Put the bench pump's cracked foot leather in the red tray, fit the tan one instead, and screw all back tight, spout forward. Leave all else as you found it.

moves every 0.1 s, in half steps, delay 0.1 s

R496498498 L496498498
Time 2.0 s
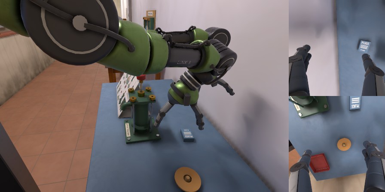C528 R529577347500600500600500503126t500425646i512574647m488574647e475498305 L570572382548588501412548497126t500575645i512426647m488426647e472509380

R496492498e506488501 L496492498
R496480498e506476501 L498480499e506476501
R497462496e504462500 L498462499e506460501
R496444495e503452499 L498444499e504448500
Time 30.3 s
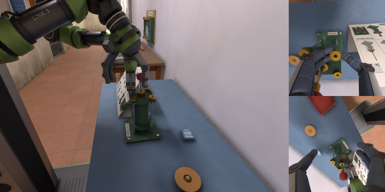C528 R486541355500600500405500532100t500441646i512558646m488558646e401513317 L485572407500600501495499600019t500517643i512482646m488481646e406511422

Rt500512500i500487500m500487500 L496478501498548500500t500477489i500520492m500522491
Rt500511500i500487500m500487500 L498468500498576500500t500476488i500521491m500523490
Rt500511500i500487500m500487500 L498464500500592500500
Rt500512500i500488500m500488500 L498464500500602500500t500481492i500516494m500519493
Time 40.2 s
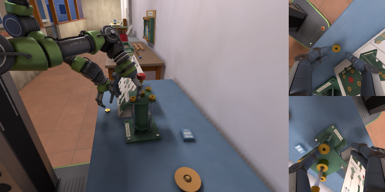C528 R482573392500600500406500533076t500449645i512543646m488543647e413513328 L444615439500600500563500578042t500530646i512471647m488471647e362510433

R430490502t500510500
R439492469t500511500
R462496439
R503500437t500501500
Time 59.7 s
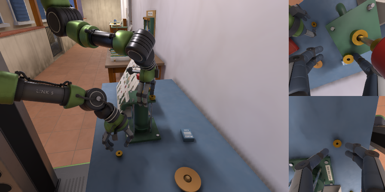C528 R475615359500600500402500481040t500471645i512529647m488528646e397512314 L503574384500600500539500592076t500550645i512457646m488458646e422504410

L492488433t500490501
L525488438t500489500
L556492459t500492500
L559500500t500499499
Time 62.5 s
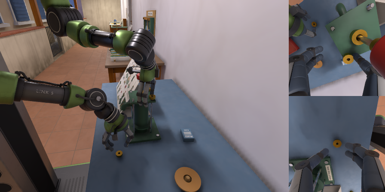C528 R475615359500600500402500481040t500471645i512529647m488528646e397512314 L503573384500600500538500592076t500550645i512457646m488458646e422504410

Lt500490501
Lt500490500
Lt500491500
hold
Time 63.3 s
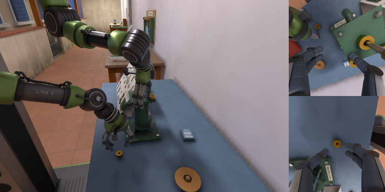C528 R475615358500600500402500481040t500471645i512529647m488528646e397512314 L500573380500600500537500593066t500540646i512457646m488458646e421504409

L551494464t500502500
L557500502t500504500
L546504536
L522504552
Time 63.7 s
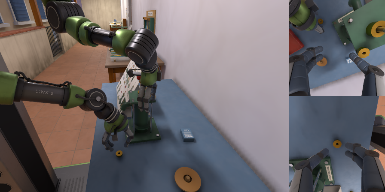C528 R475615358500600500402500481040t500471645i512529647m488528646e397512314 L506572374500600500538500593067t500542645i512457646m488458646e429499403

L501504553
L480504547
L466504538t500503500
L452502523
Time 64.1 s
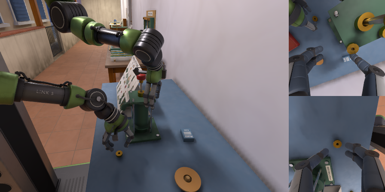C528 R475615358500600500402500481040t500471645i512529647m488528646e397512314 L510573381500600500539500592069t500543645i512457646m488458646e429500407

L450500506
L454498486t500496501
L461498471t500494501
L474494450t500492501
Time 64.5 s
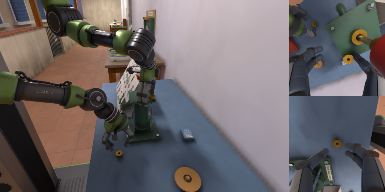C528 R475615359500600500402500481040t500471645i512529647m488528646e397512314 L503573384500600500538500592076t500550645i512457646m488458646e422504410

L489490434t500490500
L523488437t500488500
L556492457
L562498499t500498500
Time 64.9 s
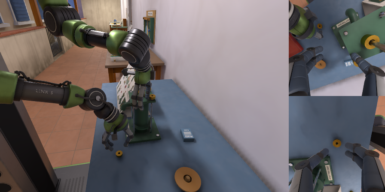C528 R474615359500600500402500481040t500471645i512529647m488528646e397512314 L500572376500600500537500593069t500543646i512457646m488458646e423503406

L548504535t500503500
L522504552
L499502553t500503500
L478502545
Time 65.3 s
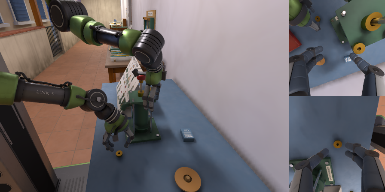C528 R475615358500600501402500481040t500471645i512529647m488528646e397512314 L510573377500600500538500592068t500542646i512457646m488458646e430499405

L466502538t500503500
L452504523
L450502506
L456500487t500496500
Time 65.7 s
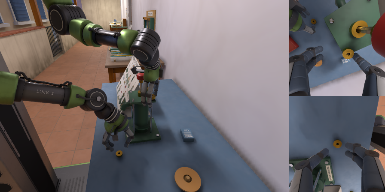C528 R475615358500600500402500481040t500471645i512529647m488528646e397512314 L507573384500600500539500592074t500548645i512457646m488458646e425503409

L463498470t500494500
L474492450t500492500
L489488434t500490500
L523488437t500489500
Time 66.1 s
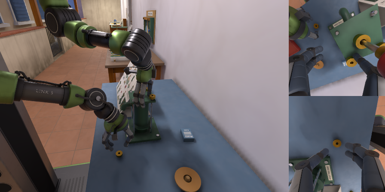C528 R474615359500600500402500481040t500471645i512529647m488528646e397512314 L500573381500600500538500593076t500551645i512457646m488458646e421504409

L556492457t500491500
L562500497t500498500
L548504535t500503500
L522504552t500504500
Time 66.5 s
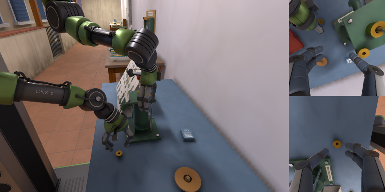C528 R475615358500600501402500481040t500471645i512529647m488528646e397512314 L506572374500600500538500593065t500540645i512457646m488458646e429499403

L499502555
L478502545t500503500
L464502535
L453504521
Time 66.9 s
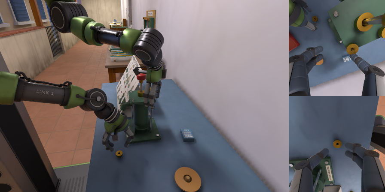C528 R475615358500600500402500481040t500471645i512529647m488528646e397512314 L510573381501600500539500592069t500544645i512457646m488458646e428500407

L452502506
L454500496t500496500
L460498498t500494500
L476498515t500493500
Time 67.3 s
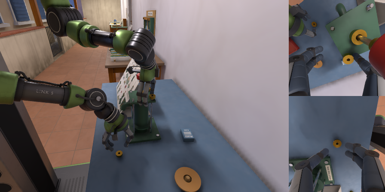C528 R475615359500600500402500481040t500471645i512529647m488528646e397512314 L503573384500600500538500592075t500549645i512457646m488458646e422504410

L501498535t500493501
L536500544t500498500
L559500541t500501500
L553498528
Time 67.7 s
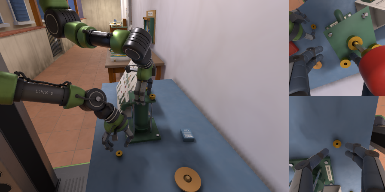C528 R475615358500600501402500481040t500471645i512529647m488528646e397512314 L502573387500600500538500592068t500542646i512457646m488458646e420505412

hold
hold
hold
hold
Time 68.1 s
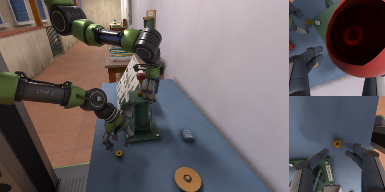C528 R475615358500600500402500481040t500471645i512529647m488528646e397512314 L509573391500600500538500592069t500544645i512457646m488458646e426503412

hold
L500500500500534500500t500496500i500504500m500504500
L500500500500568500500t500488500i500512500m500512500
L498500500500592500500t500488500i500512500m500512500
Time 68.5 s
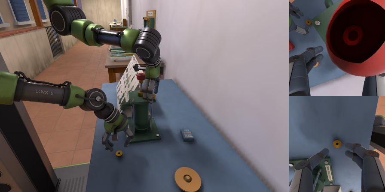C528 R475615358500600500402500481040t500471645i512529647m488528646e397512314 L509573391500600500542500591068t500543645i512458646m488458646e425503412

L498498500500602498500t500497500i500502500m500502500
L498498500500606498500t500486497i500511498m500511498
L500498502500602498500t500497500i500502500m500502500
L502498502500574498500t500485496i500512498m500512498
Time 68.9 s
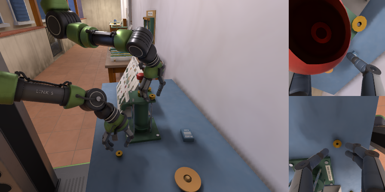C528 R475615358500600500402500481040t500471645i512529647m488528646e397512314 L509573390499600500582501557046t500531645i512468646m488468646e417507416

L502498502500542498500t500503501i500500501m500500501
hold
hold
hold
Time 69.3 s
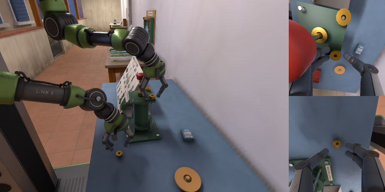C528 R475615359500600500402500481040t500471645i512529647m488528646e397512314 L510573390500600501596500528037t500527645i512473646m488473646e414509419

hold
Lt500497500i500504500m500504500
Lt500489500i500512500m500512500
Lt500489500i500512500m500512500
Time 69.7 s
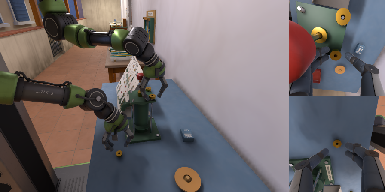C528 R475615358500600500402500481040t500471645i512529647m488528646e397512314 L510573390500600501596500527037t500528645i512474647m488474647e414509419

Lt500495500i500503500m500503500
Lt500495498i500505498m500505498
Lt500483492i500514494m500515494
Lt500473485i500523489m500524489
Lt500473485i500523490m500525489
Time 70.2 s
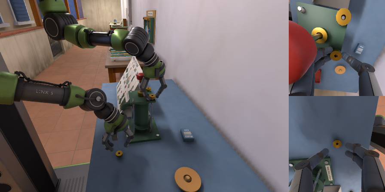C528 R475615358500600500402500481040t500471645i512529647m488528646e397512314 L510573390500600501596500527019t500518644i512482646m488481646e414509419

L498496502498494500500t500472485i500525489m500526488
L496494501498458500500
L496494501500416500500
L496494501500384498500
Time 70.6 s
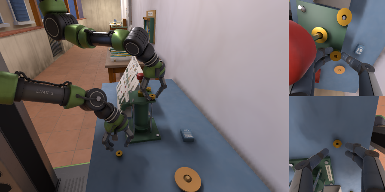C528 R475615358500600500402500481040t500471645i512529647m488528646e397512314 L510573391499600500593501538018t500517643i512483645m488482646e416508418

L496492501502370498500
L496492501502364498500
L496492501502362498500
L496490499502362498500
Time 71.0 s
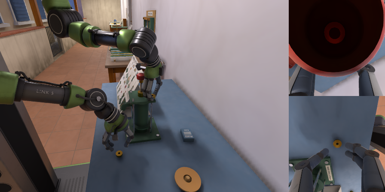C528 R475615358500600500402500481040t500471645i512529647m488528646e397512314 L509573391500600499546501589018t500517643i512483646m488482646e426503412

L496492501502368500500
L498494502504404501500
hold
L498496502502476502500
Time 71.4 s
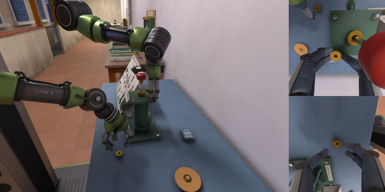C528 R475615358500600500402500481040t500471645i512529647m488528646e397512314 L509573391501600500486501599018t500517643i512483646m488482646e434498409

hold
hold
hold
L498482502500532500500
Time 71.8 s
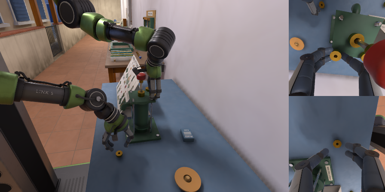C528 R475615358500600500402500481040t500471645i512529647m488528646e397512314 L509572391500600501476499597018t500517643i512483646m488482646e437496408

L500466500500564500500
L498454500500598500500
L498444502500612500500
L497420505500588500500
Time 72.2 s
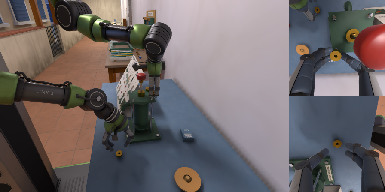C528 R475615358500600500402500481040t500471645i512529647m488528646e397512314 L510568390500600500503500600018t500517643i512483646m488482646e432499409

R498490502 L498396512
R501452506500506500500 L493376531500522498500
R503406513500512500500 L488374557
R507366524500520498500 L471408592500506500500
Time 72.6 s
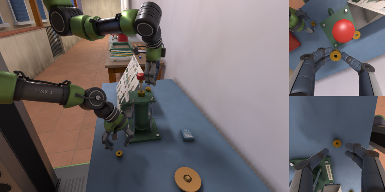C528 R475611359500600501401500483040t500471645i512529647m488528646e395512313 L509551393500600500541500591018t500517643i512483646m488482646e424504414

R509346535498526500500 L454456621500506500500
R513338546498532500500 L435508634502508500500t500473486m500526488
R519336557500536500500 L425546633502510500500
R525340567500540500500 L418572626502510500500
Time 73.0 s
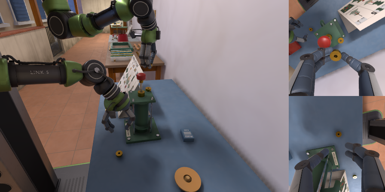C528 R477590363500600500400500495040t500471645i512529647m488528646e394511310 L504544409500600500544500590018t500517643i512483646m488482646e416508420

R533344574500544502500 L412586616500510500500
R540350584500546502500 L406594605500510500500
R546358591500548502500 L402598596500510500500
R556368604500552500500 L400602589500510500500
